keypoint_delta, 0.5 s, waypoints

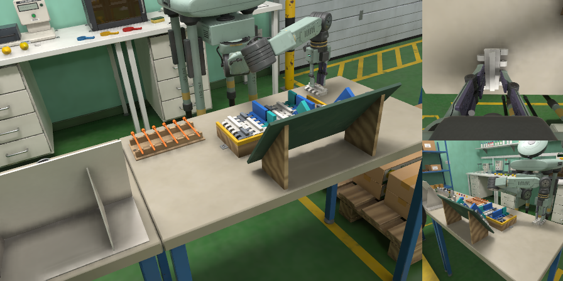R 383 577 1384, 0 100 0, -91 0 -41, 32. Base. Camera 1462, -5 51 86, 99 10 0

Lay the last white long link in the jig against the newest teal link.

R500509500500500500500500500 B500500500
